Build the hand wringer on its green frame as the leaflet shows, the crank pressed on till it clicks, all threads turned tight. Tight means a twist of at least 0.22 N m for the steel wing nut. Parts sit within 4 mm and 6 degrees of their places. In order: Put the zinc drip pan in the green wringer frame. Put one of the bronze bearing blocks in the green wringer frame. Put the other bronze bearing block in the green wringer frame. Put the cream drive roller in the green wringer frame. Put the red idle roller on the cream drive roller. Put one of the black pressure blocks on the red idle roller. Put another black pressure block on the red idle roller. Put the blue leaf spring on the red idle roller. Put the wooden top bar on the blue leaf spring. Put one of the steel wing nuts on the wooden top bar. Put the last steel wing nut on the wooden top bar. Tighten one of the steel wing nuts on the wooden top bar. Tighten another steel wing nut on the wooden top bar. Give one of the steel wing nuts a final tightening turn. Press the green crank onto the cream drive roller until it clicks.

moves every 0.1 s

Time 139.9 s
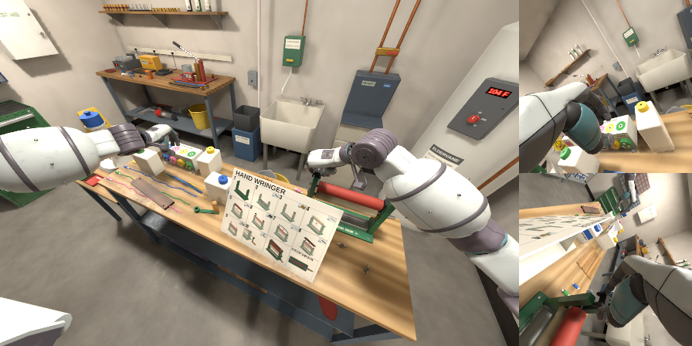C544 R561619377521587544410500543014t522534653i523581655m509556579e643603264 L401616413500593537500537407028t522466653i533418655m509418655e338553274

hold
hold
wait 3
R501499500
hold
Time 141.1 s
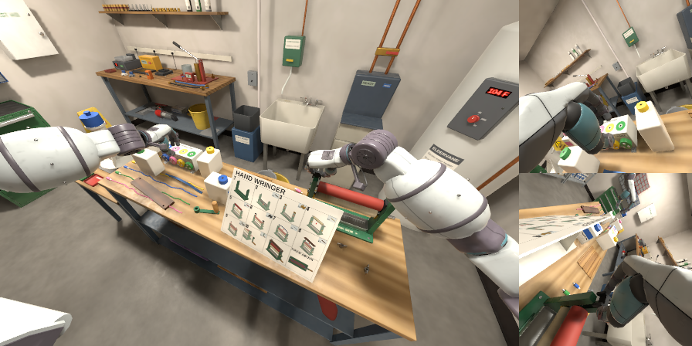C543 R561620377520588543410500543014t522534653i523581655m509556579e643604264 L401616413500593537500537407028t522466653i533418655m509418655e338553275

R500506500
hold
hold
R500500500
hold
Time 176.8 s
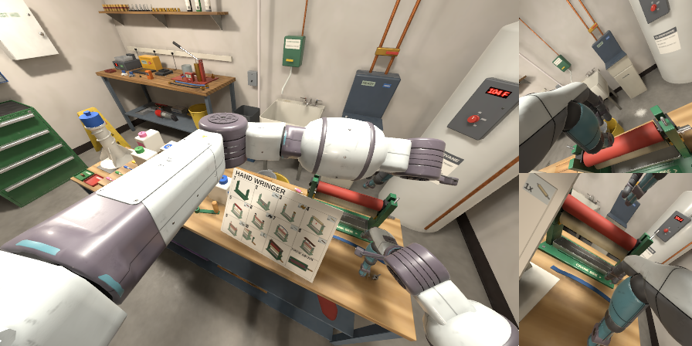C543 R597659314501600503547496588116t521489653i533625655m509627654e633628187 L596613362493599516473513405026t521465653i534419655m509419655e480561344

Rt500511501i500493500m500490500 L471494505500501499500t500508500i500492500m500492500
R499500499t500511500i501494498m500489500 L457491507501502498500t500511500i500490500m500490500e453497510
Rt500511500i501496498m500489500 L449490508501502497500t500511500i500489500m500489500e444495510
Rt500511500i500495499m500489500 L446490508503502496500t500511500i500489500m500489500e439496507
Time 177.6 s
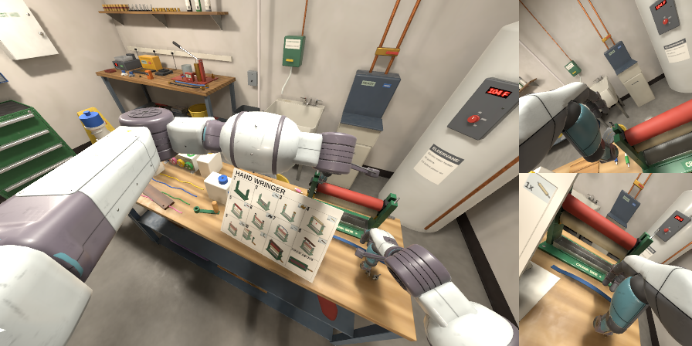C544 R597659314501600503547496588064t521517653i534604655m509600654e633628186 L555605368505596526470526408073t521488653i534395655m509395655e433559347

Rt500509500i500489500m500489500 L447491509503501499500e441493490
Rt500508500i500489500m500489500 L448493509501501501500e444492487
Rt500508500i500489500m500489500 L449492509500502502500e445490484
Rt500509500i500489500m500495500 L449493509498502502500e446489482
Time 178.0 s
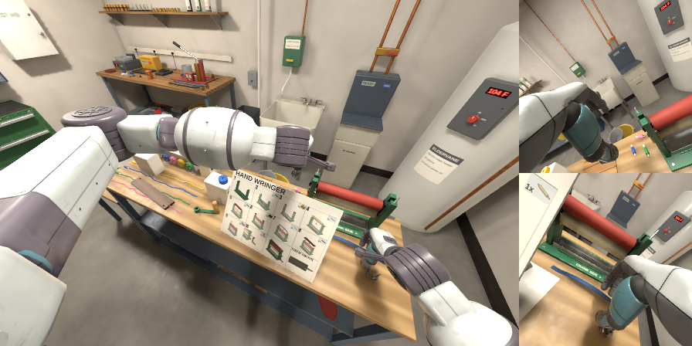C544 R597659314501600503547496588040t521527653i534590655m509586654e633628186 L532602372506596528467528410073t521489653i534395655m509395655e408556342

Rt500508500i500495500m500495500 L448495509497502502500e447490479
Rt500503500i500495500 L448495509497502502500e448491476
Rt500499500i500499500m500499500 L448495510497502502500e449490473
Rt501505498i500495499m500497499 L447498510496502502500e450491469
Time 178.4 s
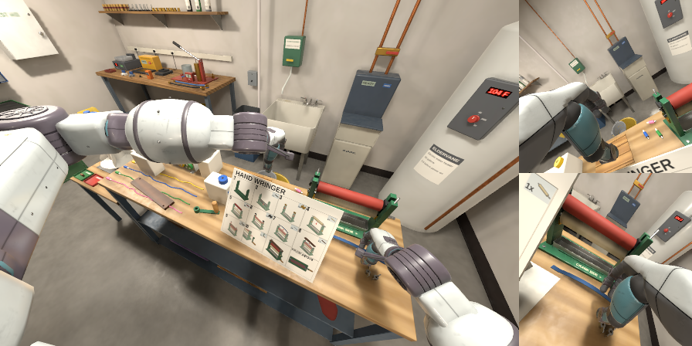C544 R597659314501600503547496588032t521532653i534585655m509583654e633628186 L509600375504597523463523410073t521489653i534395655m509395655e385552331

Rt500501500i500499500m500499500 L447500510496502501500e452493466
Rt500503500i500499500 L448503510496502500500e454495464
Rt500507499i500497500m500497500 L448507510496502500500e458497464
Rt500499500i500499500m500501500 L448509511496502500500e461497463
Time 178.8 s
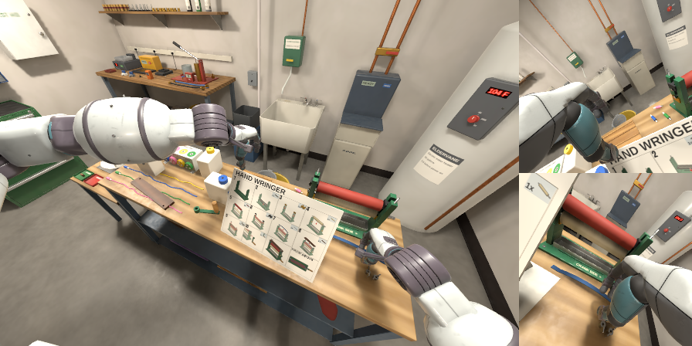C543 R597659313501600503547497588023t522538652i534581654m509580654e633628186 L486602379504598518460518410073t521489653i534395655m509395655e365549315

Rt500498500m500501500 L449512511496502500500e465498463
L449513511496502500500e469498464
L450516510496502500500e473499465
L450517511497502500500e476500467
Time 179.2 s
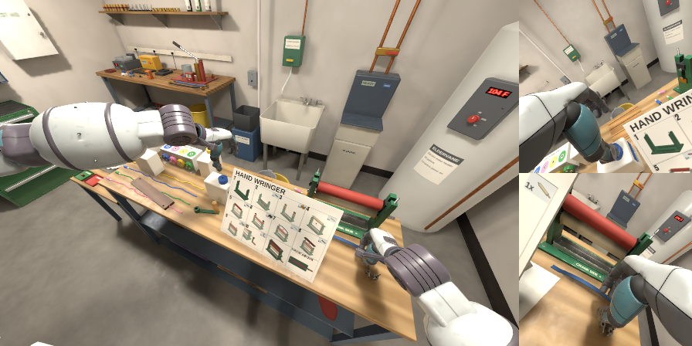C544 R597658314501600504547496588027t521534653i534582654m509582654e633628186 L464608383504599512457513411073t521489653i534395655m509395655e351549300

L450517511498502501500e479499469
L450521510498502502500e482499472
L452518510499502502500
L452522509498501502500
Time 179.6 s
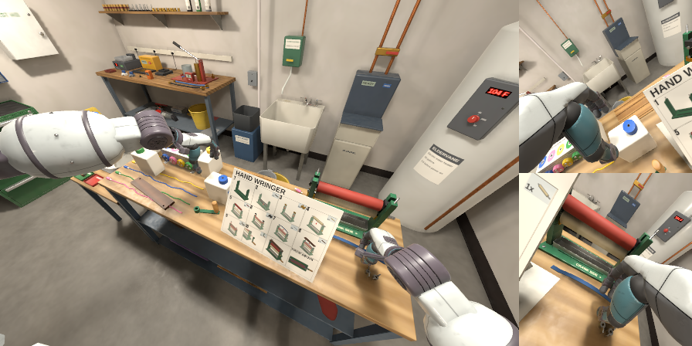C543 R597659314501600503547496588027t521534653i534582654m509582654e633628186 L442616387502600509454509412073t521489653i534395655m509395655e343548287

L452523510499501503500
L452523510500501504500
L453523509501501504500
L454524508501501505500
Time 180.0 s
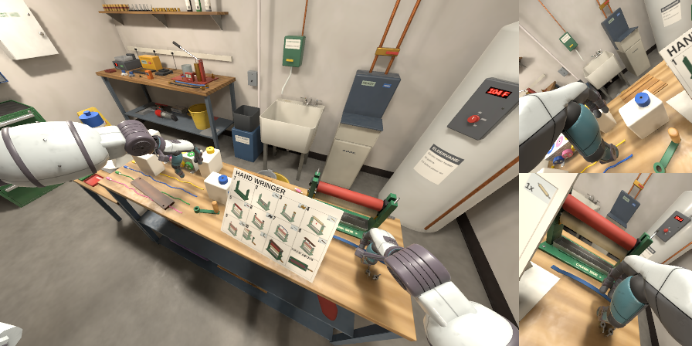C544 R597659314501600503547496588027t521534653i534582654m509582654e633628186 L421627391497600509452507412073t521489653i534395655m509395655e339549279

R500501501 L454523508502500506500
R502503506 L454524508502500506500
R503505511500501500500 L454524509501500506500
R503505514 L455525509498500506500e499499498
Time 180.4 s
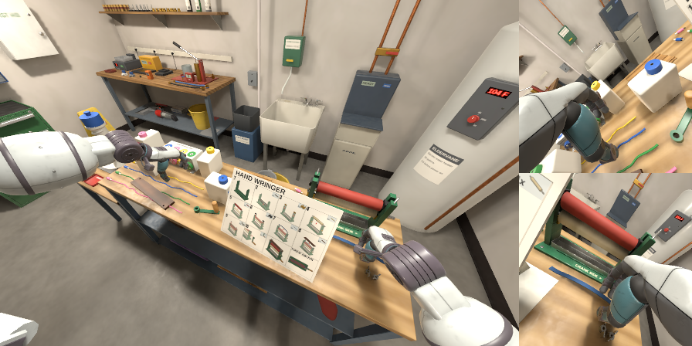C543 R597660317501600503548497588027t521534653i534582654m509582654e633629188 L400637394488599510451503413073t521489653i534395655m509395655e337550274

R503505515 L456526509496501504500e501499502
R504506515501501501500 L457526510495501500500
R503506513 L457526509494501498500
R503507512 L461524507495502496500
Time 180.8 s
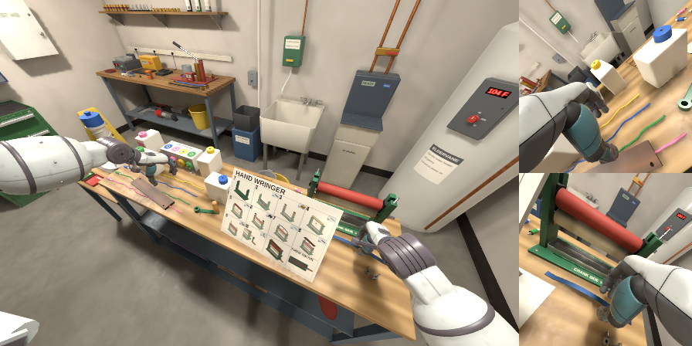C544 R599663323500600504549497587027t521534653i534582654m509582654e631632193 L382649397489599503450497414073t521489653i534395655m509395655e338551276

R503505514500501500500 L465520507497503495500
R503506514 L468521506498502495500
R503505513501501500500 L468522506498502495500
R502503507 L464524507498502496500
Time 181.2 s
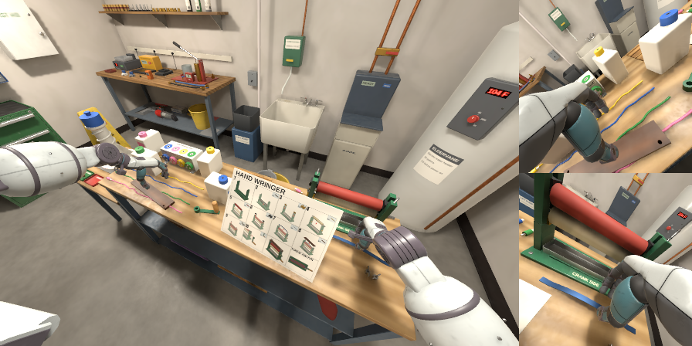C544 R600665329500600504550496586027t521534653i534582654m509582654e629634198 L367658400497600499446497416073t521489653i534395655m509395655e340555279

L462526507499501496500e507513512
R500500500 L467523505501501497500e506511510
L475517504
L487508503
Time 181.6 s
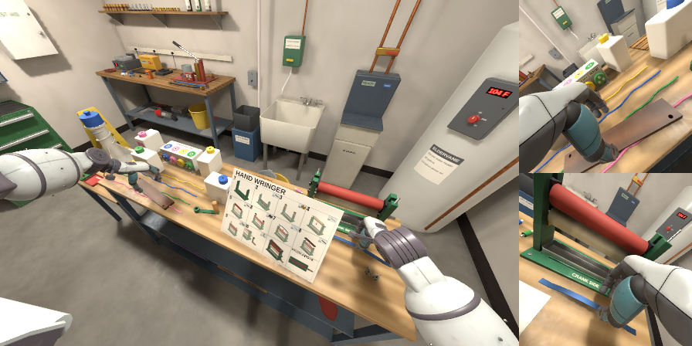C544 R600664329500600505550496586027t521534653i534582654m509582654e630635198 L354666401500600499445500416073t521489653i534395655m509395655e343560283

hold
hold
hold
R499511501499500501500e499500499
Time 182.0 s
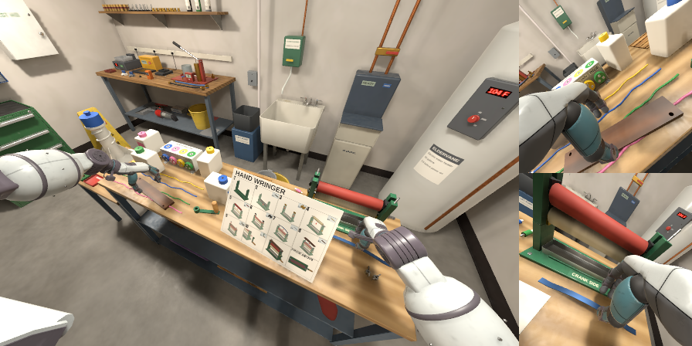C543 R600665329500600504550496586027t521534653i534582654m509582654e629635198 L354667402500600500445500416073t521489653i534395655m509395655e343561284

R498521501e496502498
R498523501e494504496
R499520500e494504496
R500514500e496503496
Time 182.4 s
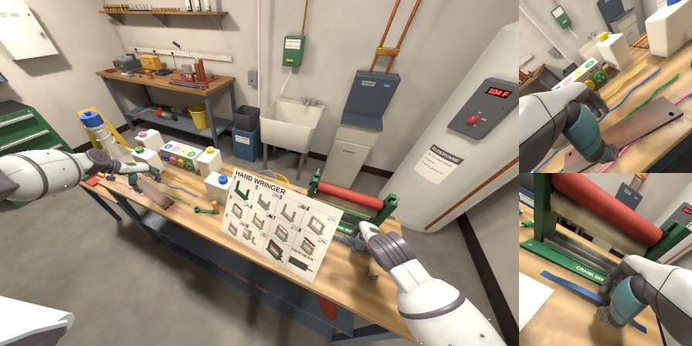C544 R600675329499600503550497586027t521534653i534582654m509582654e627636197 L354667402500600500445499416073t521489653i534395655m509395655e343561284

R500512499e497502497
R500510499e498502497
R500507500e498501498
R500504500e498501499
